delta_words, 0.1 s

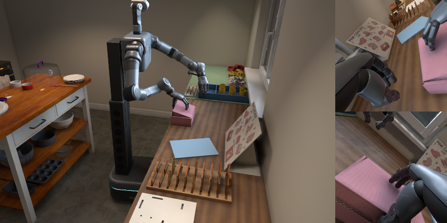R 111 794 1716, 12 99 -4, 97 -13 -23, 85, tips 17 -5 123, 28 97 125, 6 97 125, -17 97 121. L 283 729 1836, 3 99 -13, -26 13 96, 16, tips 16 -31 124, 25 -63 124, 6 -63 125, -13 -40 67. Base. Camera 891, 1 44 90, 100 -2 0

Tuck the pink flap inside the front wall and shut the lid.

R left 9 up 8 away 2 tipaway 0 close 1t500501500i500500500m500500500r500500500 L right 0 open 1i500500500m500500500r500500500
